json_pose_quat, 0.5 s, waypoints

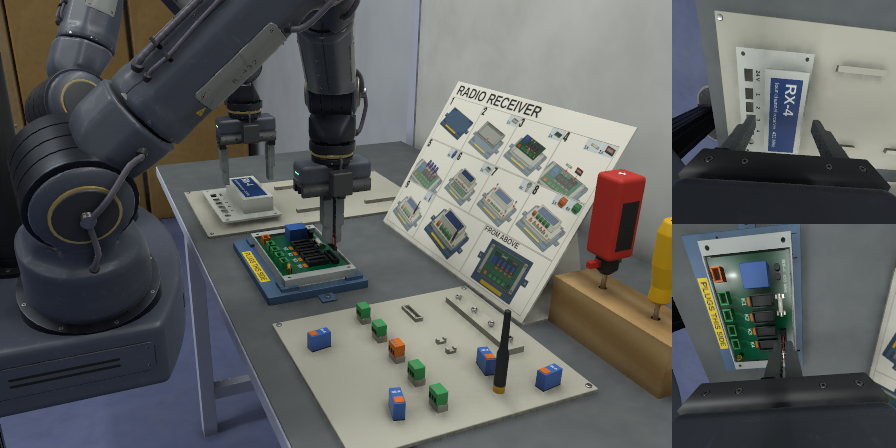R 419 -16 63, -1 0 -100, 100 1 -1, 4. L 372 328 66, 0 0 -100, 100 1 0, 80. Base. Camera 82 -869 443, 35 86 -37, 93 -37 0
{"right": {"position": [0.419, -0.016, 0.063], "rotation": [0.003, -0.705, -0.710, 0.002], "gripper": 0.004}, "left": {"position": [0.372, 0.328, 0.066], "rotation": [0.000, 0.704, 0.710, -0.001], "gripper": 0.080}, "base": [0.000, 0.000, 0.000]}

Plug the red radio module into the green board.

{"right": {"position": [0.419, -0.017, 0.055], "rotation": [0.003, -0.705, -0.710, 0.001], "gripper": 0.000}}
